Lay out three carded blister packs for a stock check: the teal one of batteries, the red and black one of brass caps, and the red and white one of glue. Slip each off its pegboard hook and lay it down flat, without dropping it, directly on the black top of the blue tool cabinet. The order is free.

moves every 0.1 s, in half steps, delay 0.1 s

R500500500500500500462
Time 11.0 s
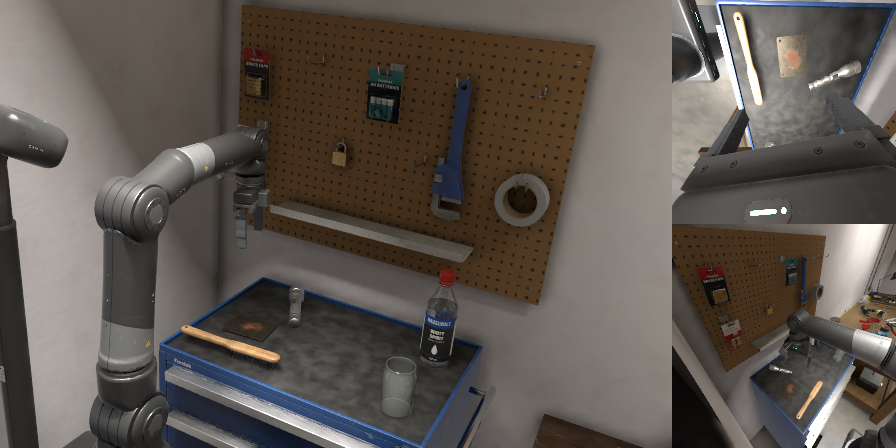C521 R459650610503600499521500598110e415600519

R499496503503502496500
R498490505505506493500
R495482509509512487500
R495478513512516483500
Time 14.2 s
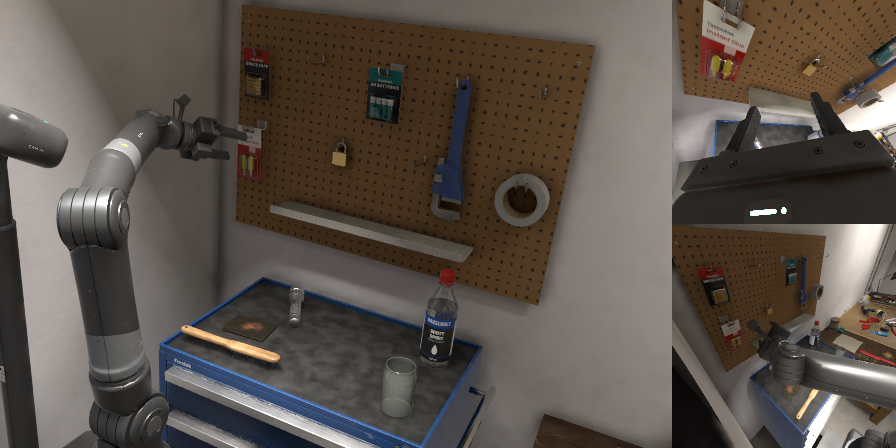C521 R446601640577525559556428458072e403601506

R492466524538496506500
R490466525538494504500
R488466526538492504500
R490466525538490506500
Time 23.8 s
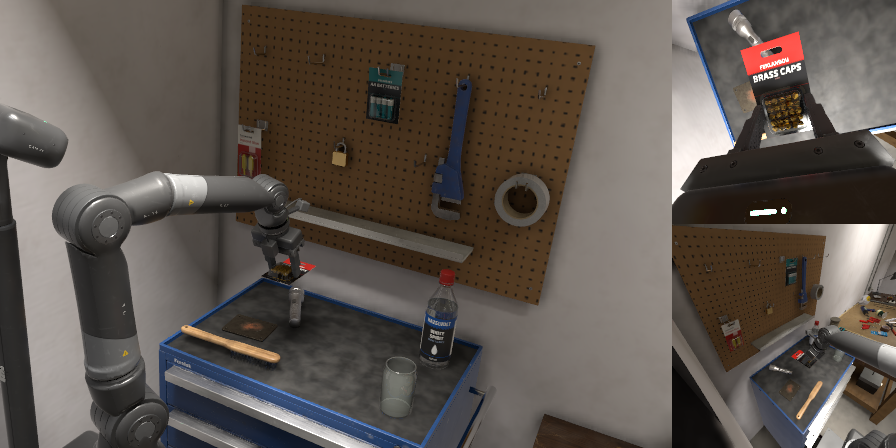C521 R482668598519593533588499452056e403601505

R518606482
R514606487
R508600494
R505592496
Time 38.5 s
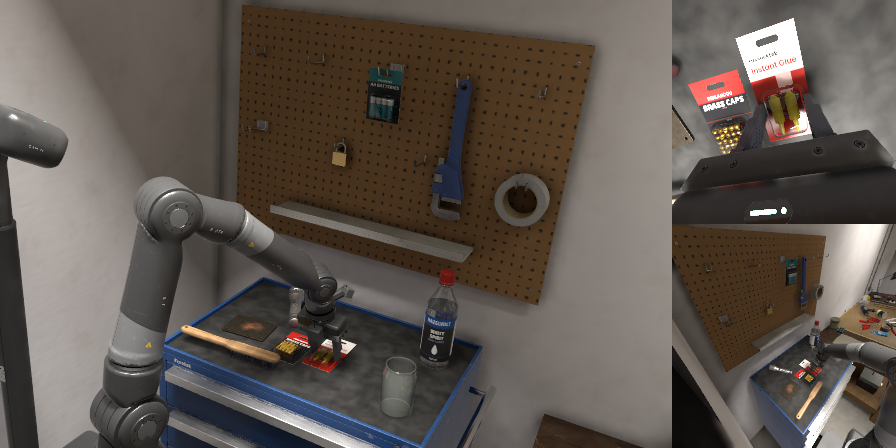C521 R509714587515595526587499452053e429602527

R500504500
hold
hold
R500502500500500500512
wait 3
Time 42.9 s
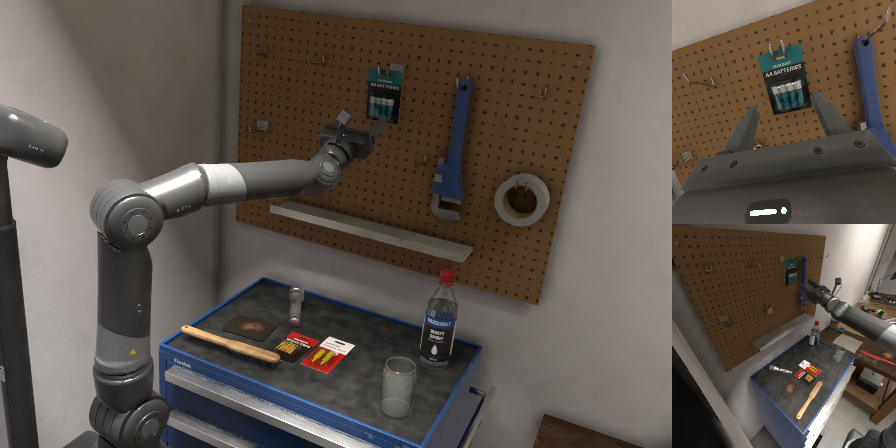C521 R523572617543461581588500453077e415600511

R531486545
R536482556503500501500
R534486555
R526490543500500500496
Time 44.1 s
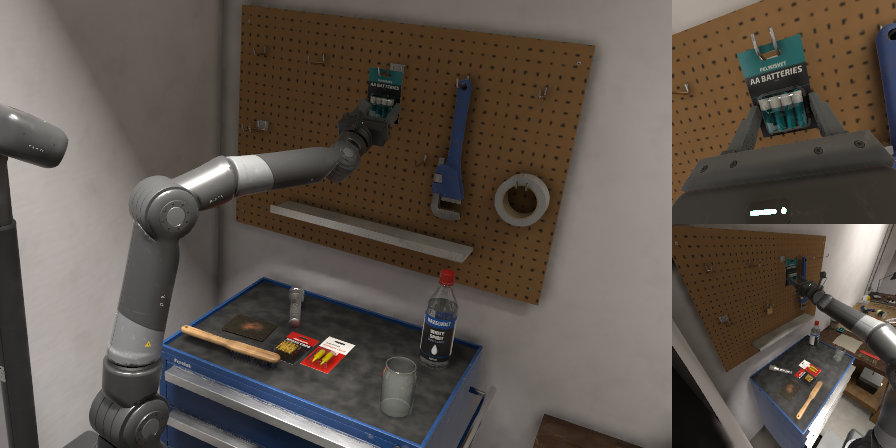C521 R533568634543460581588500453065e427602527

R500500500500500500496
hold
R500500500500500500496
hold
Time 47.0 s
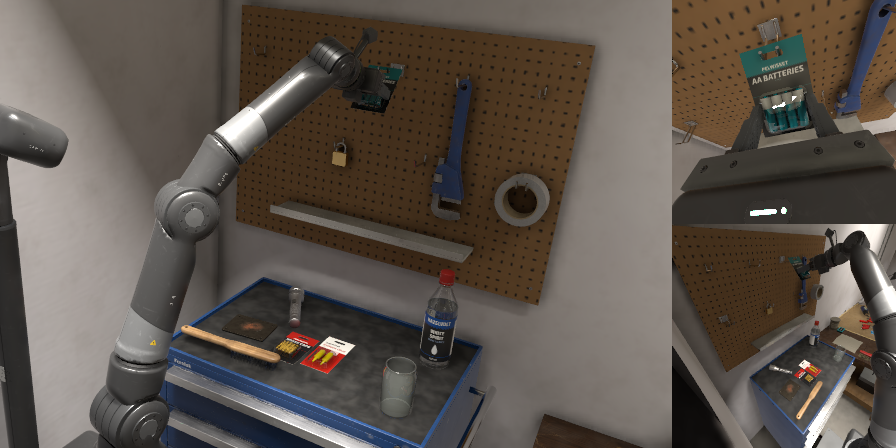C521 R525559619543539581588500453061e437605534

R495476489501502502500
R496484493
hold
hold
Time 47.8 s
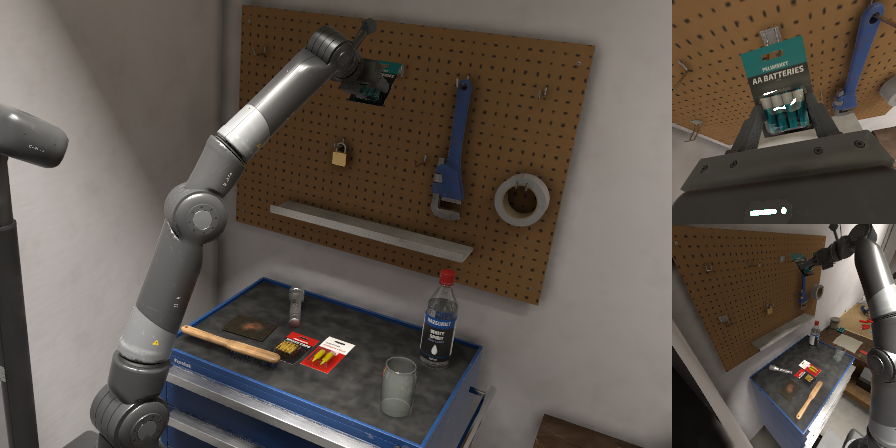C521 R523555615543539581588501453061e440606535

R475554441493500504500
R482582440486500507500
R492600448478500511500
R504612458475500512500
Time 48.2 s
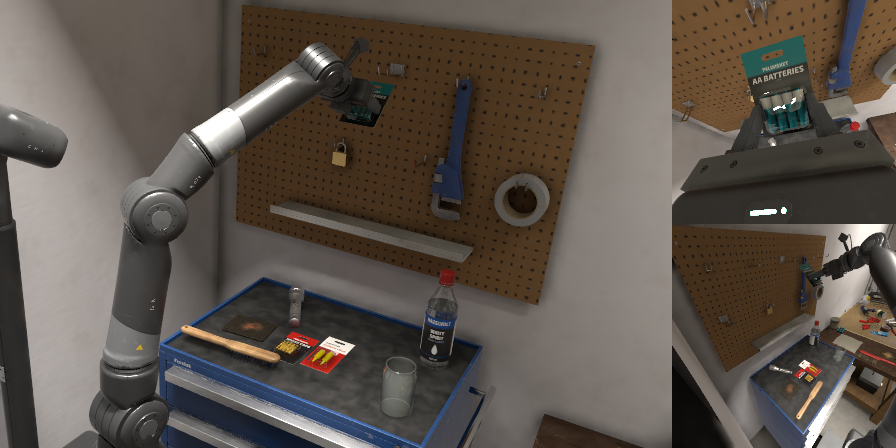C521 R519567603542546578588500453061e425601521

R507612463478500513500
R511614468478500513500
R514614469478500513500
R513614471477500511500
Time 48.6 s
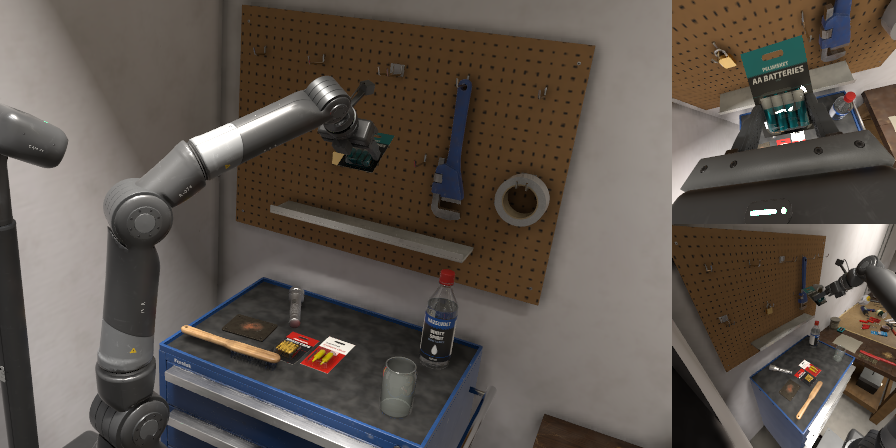C521 R521592596537562569588500453061e419600515

R514612473477500511500
R514614475478500513500
R517614476478500513500
R515614477478500513500
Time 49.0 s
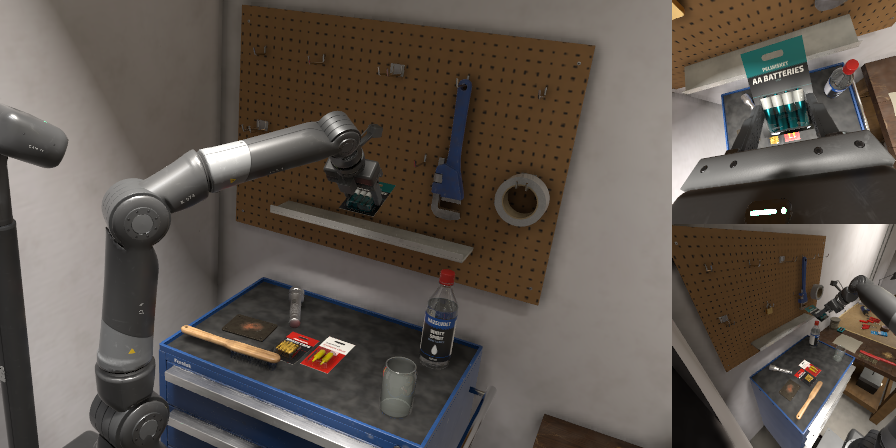C521 R524616590531575558588500453061e418600514

R516614479477500511500
R514612480477500511500
R514614482478502513500
R514614482479502512500
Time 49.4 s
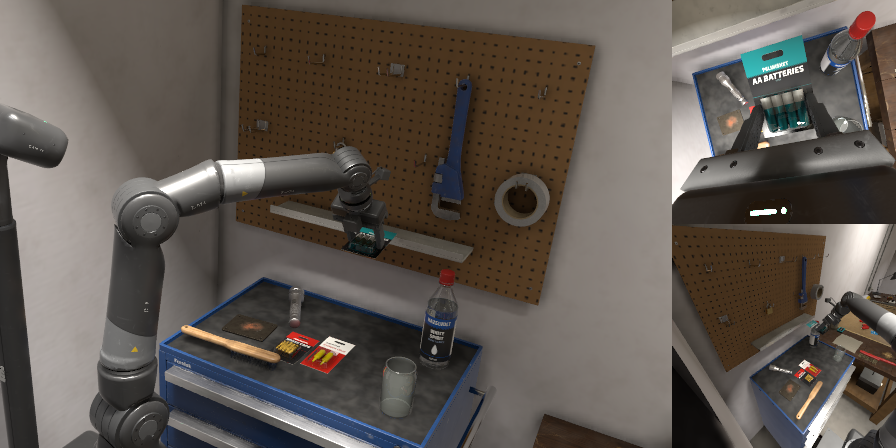C521 R527640586524586545588500453061e421601517

R514614484480500510500
R512612488
R511610490495500503500
R511610490
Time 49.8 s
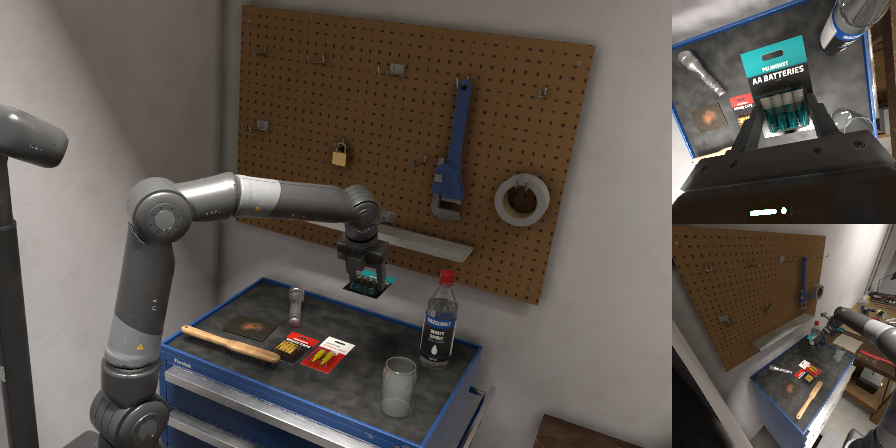C521 R529665583519592535588500453061e426601522

R510612493500500500500
R509612496
R505610497
R504612498
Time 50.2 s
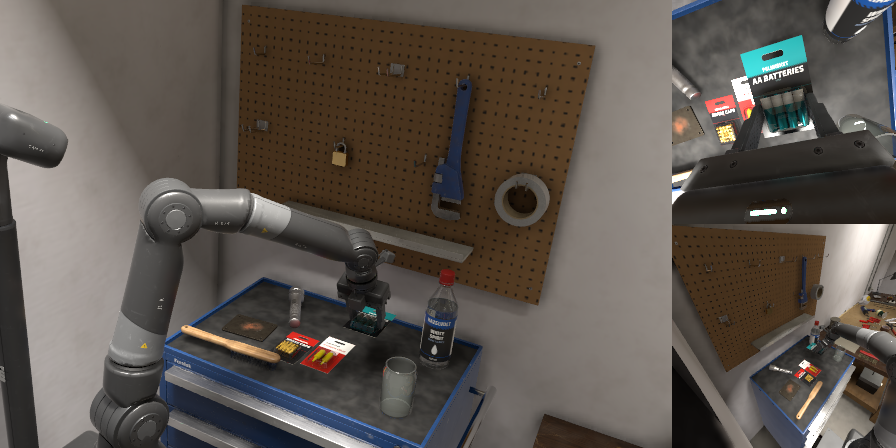C521 R531689582519592535588500453061e431602525

R503606496
R502590499
R502570499
R500548500
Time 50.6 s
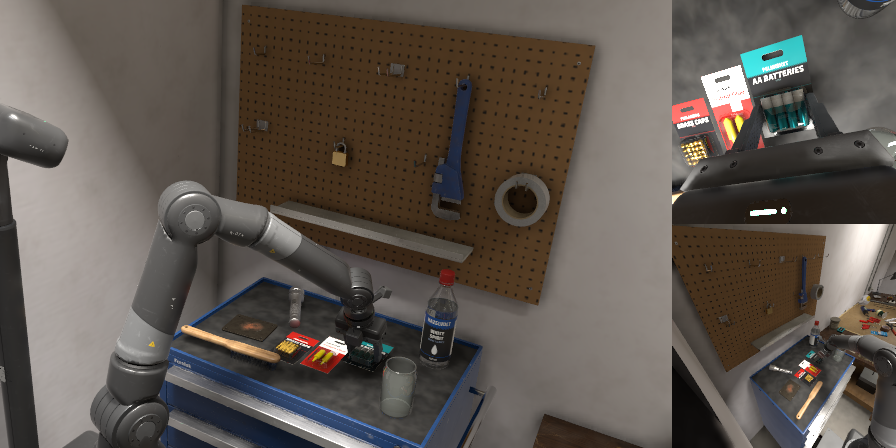C521 R532710581519592535588500453061e438605531

R500530500
R500512500
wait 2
R500502500500500500510
R500500500500500500514
hold
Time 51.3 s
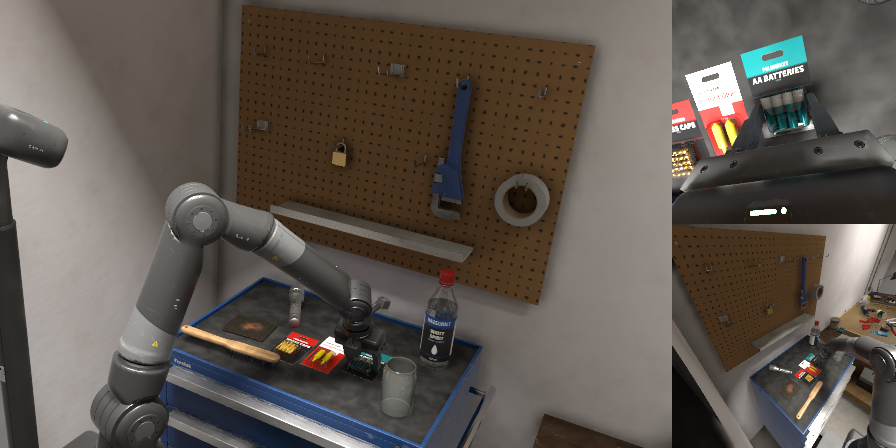C521 R532715581519592535588500453061e441606533

hold
hold
R500496500
R499486498
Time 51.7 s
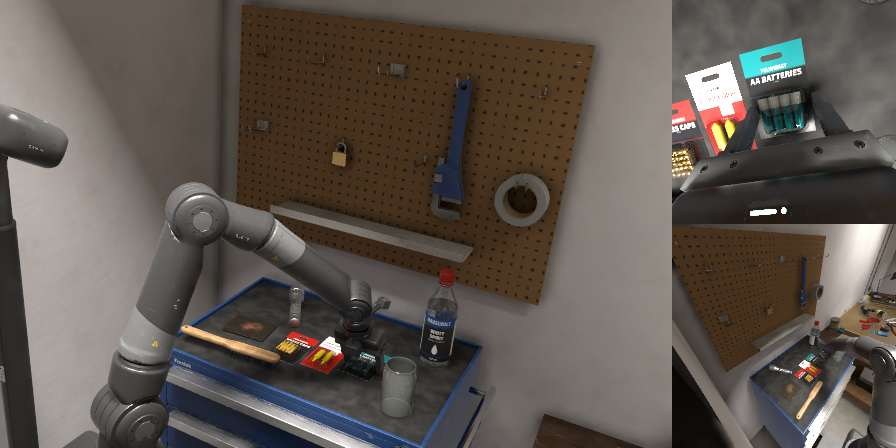C521 R532715581519592535588500453075e441606533

R499468498
R498442496
R496420493500500500516
R491404487
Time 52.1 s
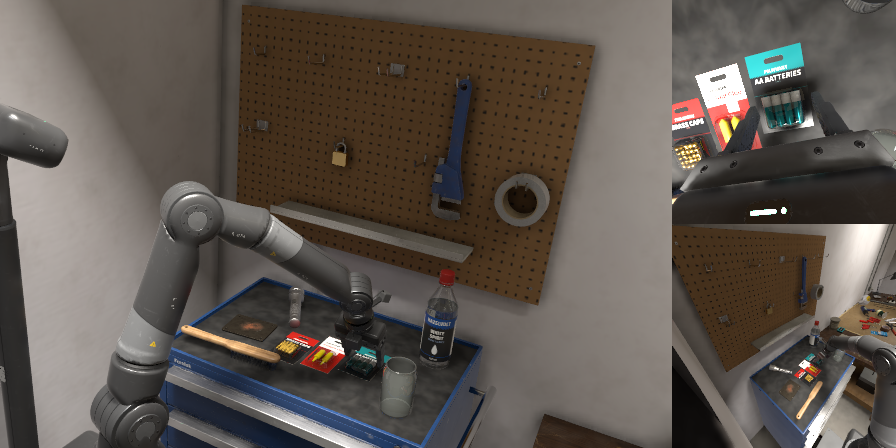C521 R532708581519592535588500453075e438605531

R489398483
R488402479
R489414477
R490434480
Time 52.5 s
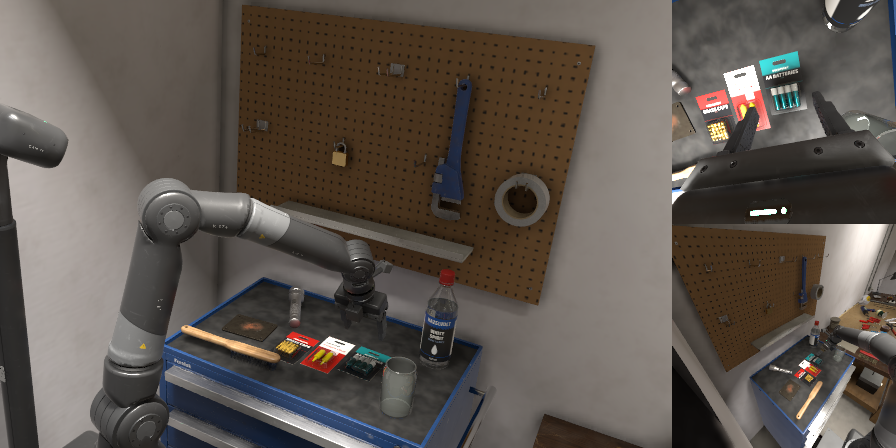C521 R530688577519592535588500453082e429602523

R494456487
R496478495
R499494498
hold
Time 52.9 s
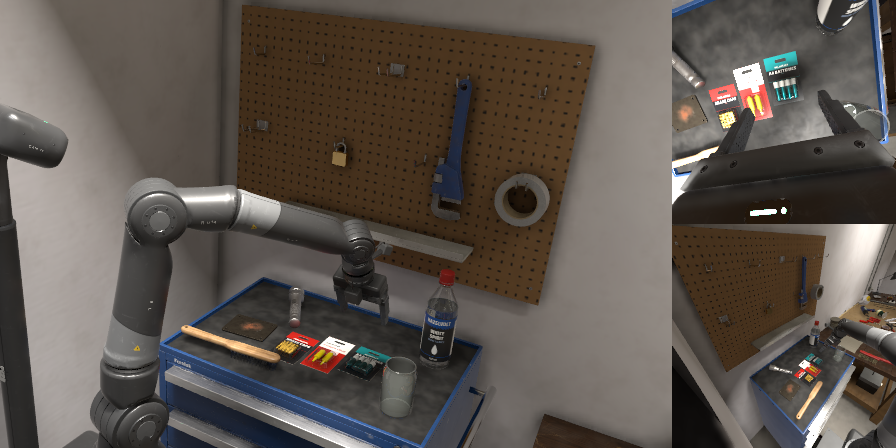C521 R528678574519592535588500453091e425601519

hold
hold
hold
hold
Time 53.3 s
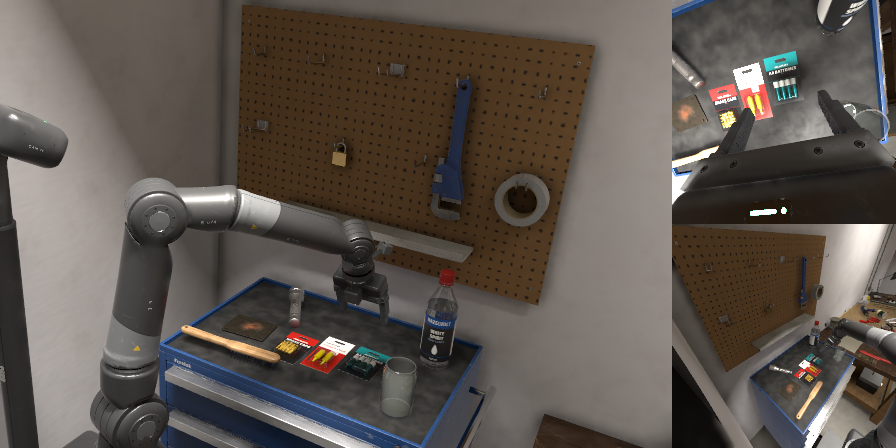C521 R528678574519592535588500453091e425601520

hold
hold
hold
hold
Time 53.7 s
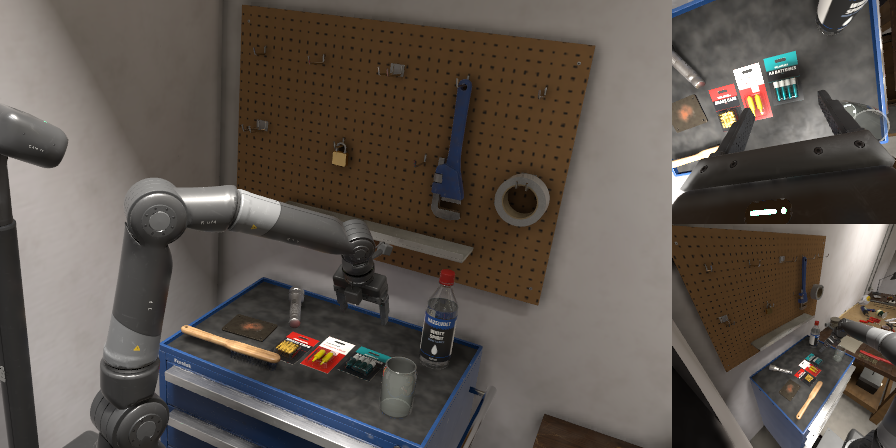C521 R528678574519592535588500453091e425601520

done
